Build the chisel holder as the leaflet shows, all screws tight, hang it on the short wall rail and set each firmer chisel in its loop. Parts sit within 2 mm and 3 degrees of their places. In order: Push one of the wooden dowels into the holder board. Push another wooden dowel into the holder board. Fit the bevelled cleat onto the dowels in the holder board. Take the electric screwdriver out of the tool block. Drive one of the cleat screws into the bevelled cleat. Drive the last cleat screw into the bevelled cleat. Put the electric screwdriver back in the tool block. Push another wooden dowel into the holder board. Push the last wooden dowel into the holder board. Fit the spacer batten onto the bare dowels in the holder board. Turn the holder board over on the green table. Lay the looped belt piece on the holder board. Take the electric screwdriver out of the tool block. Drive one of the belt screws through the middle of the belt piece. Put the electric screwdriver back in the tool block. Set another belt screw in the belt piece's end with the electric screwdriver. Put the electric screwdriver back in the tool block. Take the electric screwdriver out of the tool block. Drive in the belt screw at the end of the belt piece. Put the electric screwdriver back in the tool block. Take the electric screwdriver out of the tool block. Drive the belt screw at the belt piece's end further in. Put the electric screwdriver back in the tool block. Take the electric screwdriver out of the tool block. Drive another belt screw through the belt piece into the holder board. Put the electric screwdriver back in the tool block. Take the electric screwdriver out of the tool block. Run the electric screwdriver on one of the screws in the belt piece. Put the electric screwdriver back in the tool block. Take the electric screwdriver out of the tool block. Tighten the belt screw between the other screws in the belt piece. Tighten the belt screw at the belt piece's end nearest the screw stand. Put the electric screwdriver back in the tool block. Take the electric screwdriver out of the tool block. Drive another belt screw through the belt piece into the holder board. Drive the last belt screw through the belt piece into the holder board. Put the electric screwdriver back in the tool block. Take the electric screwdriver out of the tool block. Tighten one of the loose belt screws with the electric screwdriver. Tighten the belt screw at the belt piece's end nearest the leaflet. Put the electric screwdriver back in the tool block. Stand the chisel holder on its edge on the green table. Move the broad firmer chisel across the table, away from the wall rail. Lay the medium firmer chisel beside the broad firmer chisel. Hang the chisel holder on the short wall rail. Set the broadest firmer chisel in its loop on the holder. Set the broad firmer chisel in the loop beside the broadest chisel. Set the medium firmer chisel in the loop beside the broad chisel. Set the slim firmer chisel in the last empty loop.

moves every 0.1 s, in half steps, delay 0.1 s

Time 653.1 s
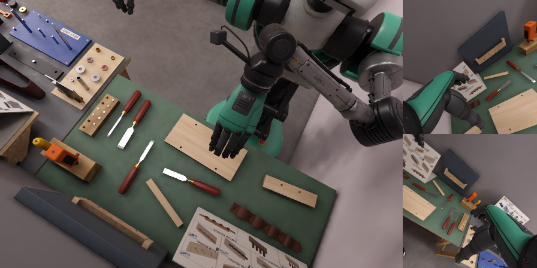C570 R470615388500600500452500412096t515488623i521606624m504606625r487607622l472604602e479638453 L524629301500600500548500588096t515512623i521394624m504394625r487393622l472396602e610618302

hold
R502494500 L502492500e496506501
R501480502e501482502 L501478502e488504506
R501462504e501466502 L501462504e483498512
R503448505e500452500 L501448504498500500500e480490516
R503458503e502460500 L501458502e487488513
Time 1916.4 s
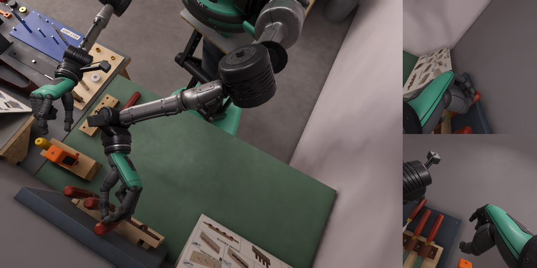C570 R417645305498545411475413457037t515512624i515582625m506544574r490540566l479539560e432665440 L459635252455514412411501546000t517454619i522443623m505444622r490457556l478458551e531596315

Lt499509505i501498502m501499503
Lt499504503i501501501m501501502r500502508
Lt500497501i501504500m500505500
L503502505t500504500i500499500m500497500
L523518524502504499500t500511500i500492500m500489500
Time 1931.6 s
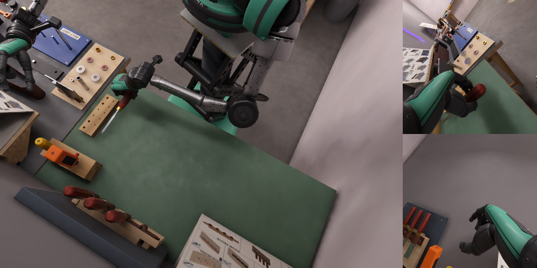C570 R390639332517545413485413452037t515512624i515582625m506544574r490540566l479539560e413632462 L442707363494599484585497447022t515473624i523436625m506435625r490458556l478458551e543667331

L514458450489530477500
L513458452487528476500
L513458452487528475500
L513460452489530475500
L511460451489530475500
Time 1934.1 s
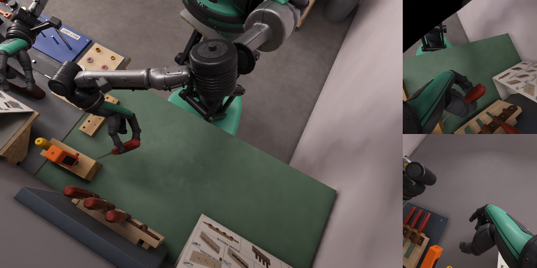C570 R390639332517545413485413452037t515512624i515582625m506544574r490540566l479539560e413632462 L461655296517554418441438447022t514473624i523436625m506435625r490457556l478458551e516602324

L518462451487528476500
L518462451489528477500
L518462451489528477500
L518462451487528476500
L518462451487528476500
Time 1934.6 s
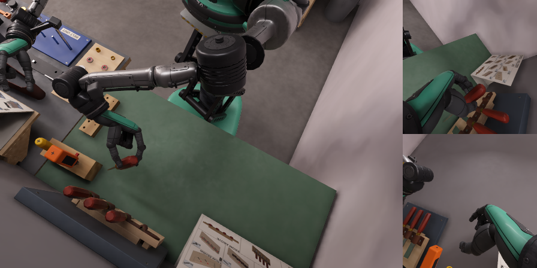C570 R390639332517545413485413452037t515512624i515582625m506544574r490540566l479539560e413632462 L465645283504543410419449472022t514473624i523436625m506435625r490457556l478458551e520596322

L518462451487528476500
L520462451489528477500
L518460451489528477500
L520460449487528476500
L520462449487530476500
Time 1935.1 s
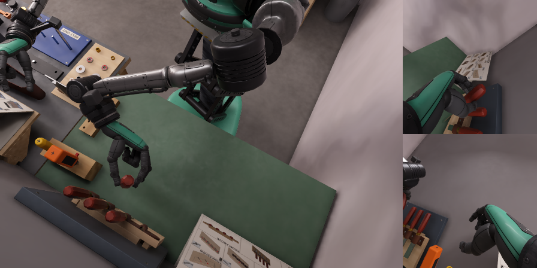C570 R390639332517545413485413452037t515512624i515582625m506544574r490540566l479539560e413632462 L468635269488533406406466500022t514473624i523436625m506435625r490457556l478458551e527589320

L518462449489530477500e546480486
L518460449489528477500
L520460449487528476500
L516464448487528476500e548488488
L505484444490522481500e533512483
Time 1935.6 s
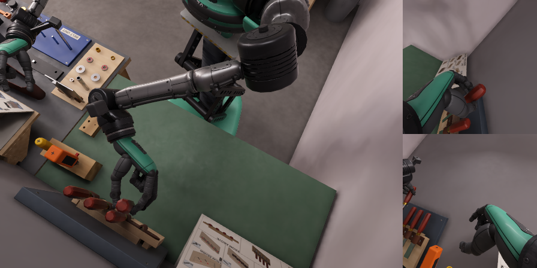C570 R390639332517545413485413452037t515512624i515582625m506544574r490540566l479539560e413632462 L472625255470527409405489528022t514473624i523436625m506435625r490457556l478458551e539583317

L493504441494514488500e512528482
L491510461497508495500e503524488
L495504487
hold
hold
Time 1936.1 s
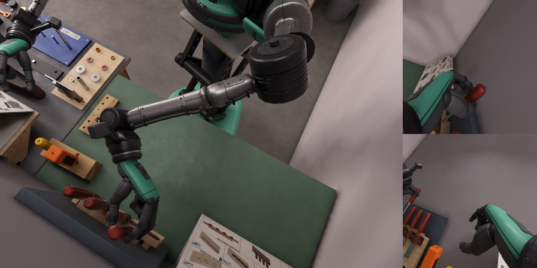C570 R390640331517545413485414452037t515512624i515582625m506544574r490540566l479539560e413632462 L472624244462526411408500540022t514473624i523436625m506435625r490457556l478458551e543587314

hold
hold
L500500498
hold
hold
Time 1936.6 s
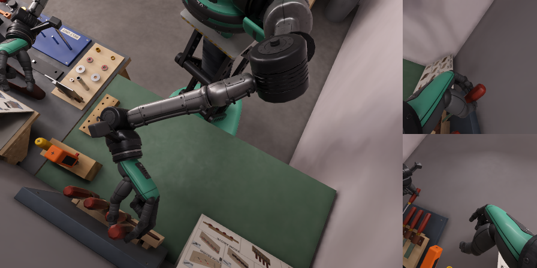C570 R390639332517545413485413452037t515512624i515582625m506544574r490540566l479539560e413632462 L472624245462526411408499540022t514473624i523436625m506435625r490457556l478458551e543587314

hold
L502510500502506500500
L502518499501512502500
L502516499501510502500
hold
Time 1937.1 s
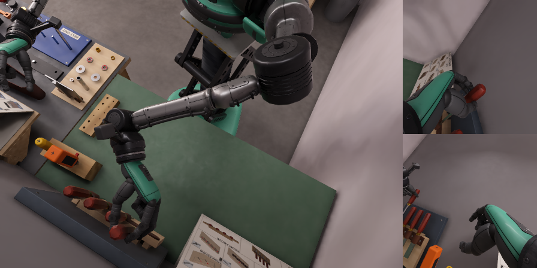C570 R390639332517545413485413452037t515512624i515582625m506544574r490540566l479539560e413632462 L472626244457526414410498544022t514473624i523436625m506435625r490457556l478458551e545587313

hold
hold
hold
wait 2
L502502500
L502508500
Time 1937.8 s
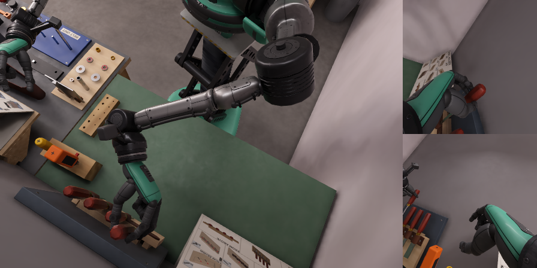C570 R390639332517545413485413452037t515512624i515582625m506544574r490540566l479539560e413632462 L472627244456527414411498545022t514473624i523436625m506435625r490457556l478458551e546587313

L502512500
L500516500
L500522500
L500530500i499508498m500509497
L500538502
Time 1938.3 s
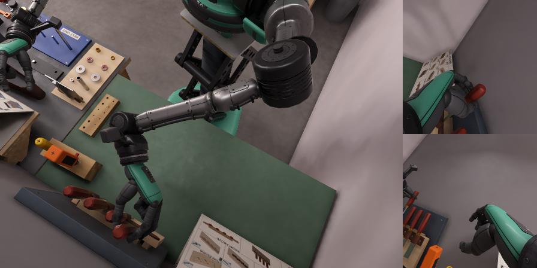C570 R390639332517545413485413452037t515512624i515582625m506544574r490540566l479539560e413632462 L472630244456527414411498545022t514473624i523436625m506435625r490457556l478458551e545589312

L500544502
L501550502
L502550500
L500550500
L500548502
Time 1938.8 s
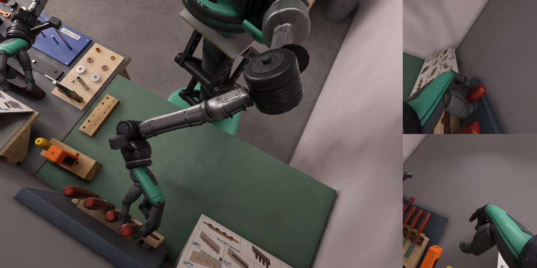C570 R390639332517545413485413452037t515512624i515582625m506544574r490540566l479539560e413632462 L472642244456526414411498545022t514473624i523436625m506436625r490457556l478458551e542595311

L500540502
L502532500
L502524500
L501516502
L500512502
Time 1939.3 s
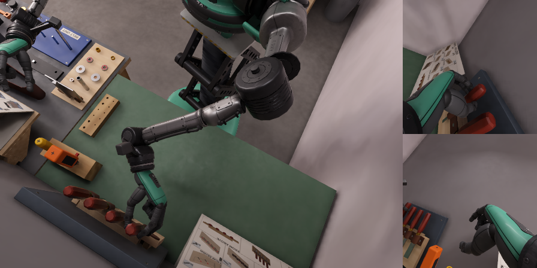C570 R390639332517545413485413452037t515512624i515582625m506544574r490540566l479539560e413632462 L472652244456526414411498545022t514473624i523436625m506436625r490457556l478458551e540600310

L500508500
hold
hold
hold
Lt503483496m500509496
hold
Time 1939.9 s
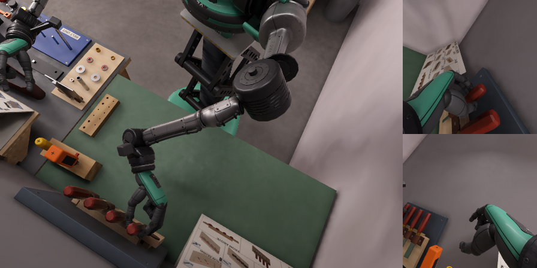C570 R390639332517545413485413452037t515512624i515582625m506544574r490540566l479539560e413632462 L472654245456527414411498545022t514473624i523436625m506436625r490457556l478458551e539601310

hold
L500500500502504500500t501484495i499509497m499507498
L500504498504508499500
hold
Lt500493498i500506499
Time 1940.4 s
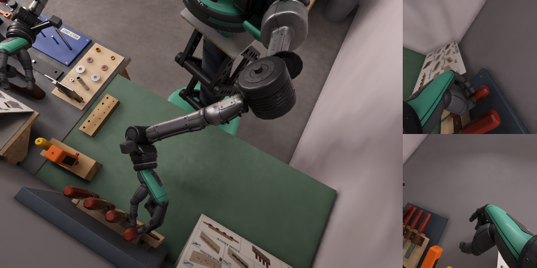C570 R390639332517545412485413452037t515512624i515582625m506544574r490540566l478539560e413632462 L473654246454528416412497548006t516462622i523441624m506440624r490457556l477458551e541600310

Lt500497500i500503500m500502500l501501501
L493508486t500501501r500501501
Lt500503501m501498501l501501501
L493508486t500506502i500498500m501495502r500501503l501501502
Lt500513503i501490501m501488503r500501505l501502505
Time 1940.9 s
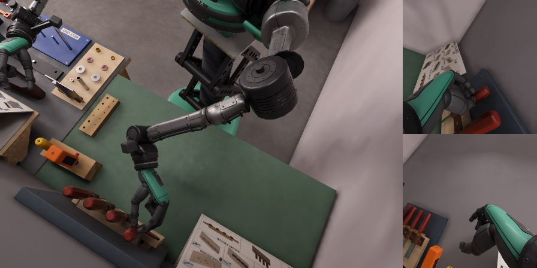C570 R390639332517545412485413452037t515512624i515582625m506544574r490540566l478539560e413632462 L473654246454528416412498548005t515463622i523442625m506443622r490458557l478459552e542600310

Lt500516502i501485501m500485502r500501505l501502506
Lt500513501m500488500r500501506l501501505
Lr500501505l501500503
Lm500498500r500500502
Lr500500501
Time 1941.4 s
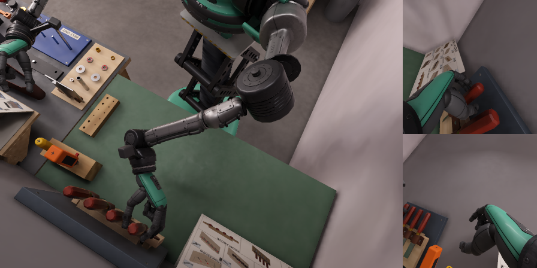C570 R389640331517545413485414452037t515512624i515582625m506544574r490540566l478539560e413632462 L471655244454528416412498548039t515480624i524426626m507426625r490460566l479461559e541600310

hold
hold
hold
hold
hold
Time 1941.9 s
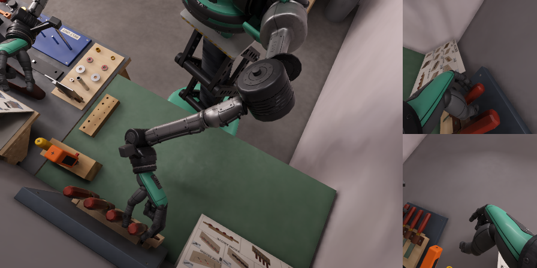C570 R390639332517545413485413452037t515512624i515582625m506544574r490540566l479539560e413632462 L472655244454528416412498548040t515481624i524426626m507426625r490460566l479461559e541600310

L509494512
L516488528
L526476549
L532468559
L523476542
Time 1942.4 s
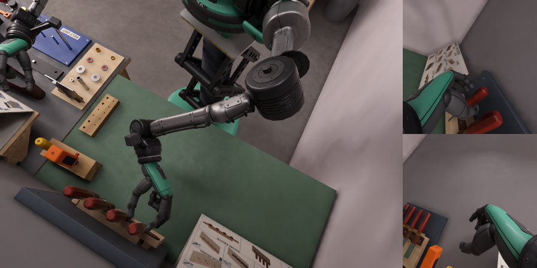C570 R390639332517545413485413452037t515512624i515582625m506544574r490540566l479539560e413632462 L476651252453529416412498548040t515481624i524426626m507426625r490460566l479461559e544597310

hold
L500500500500500500500
hold
hold
hold
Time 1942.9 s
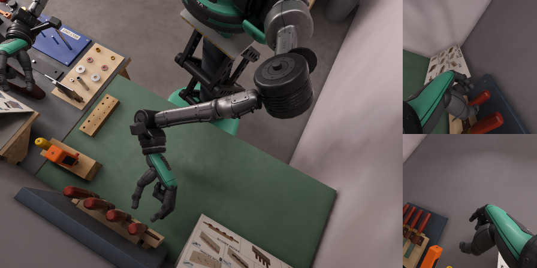C570 R390639331517545413485413452037t515512624i515582625m506544574r490540566l479539560e413632462 L478649255453529416412497548040t515481624i524426626m507426625r490460566l479461559e548595309

hold
Rt504502501i500504500m500500501
Rt530518499i501516499m499499515r500499504l500500501
Rt550541486i505538490m498529545r498509534l500500514
Rt548561468i508548479m498582543r494550554l492523541
